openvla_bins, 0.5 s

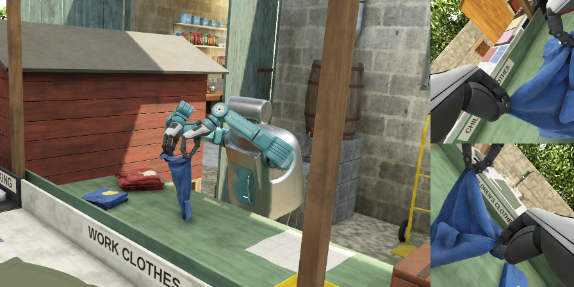R -201 41 1953, -13 99 9, -45 3 -89, 0, tips 15 43 122, 19 57 125, 4 54 124. L -108 51 1786, -16 97 17, 93 9 34, 0, tips 16 -42 122, 21 -54 125, 5 -51 123. Base. Camera 718, 6 -98 -20

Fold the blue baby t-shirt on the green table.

132 83 114 124 125 130 0 128 128 128 128 128 128 128 128 128 152 81 121 126 115 134 0 128 128 128 128 128 128 128 128 128 128 128 128
